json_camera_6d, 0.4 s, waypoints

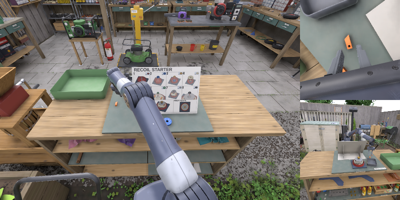R -187 -31 942, 8 52 85, 95 21 -21, 32. Base. Camera 690, 0 -72 -70
{"arm": {"position": [-0.187, -0.031, 0.942], "rotation": [0.287, -0.827, 0.483, 0.955, 0.206, -0.214], "gripper": 0.032}, "base": [0.000, 0.000, 0.000]}

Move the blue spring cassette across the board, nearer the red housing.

{"arm": {"position": [-0.202, 0.056, 0.825], "rotation": [0.229, -0.806, 0.547, 0.972, 0.155, -0.178], "gripper": 0.069}, "base": [0.000, 0.000, 0.000]}
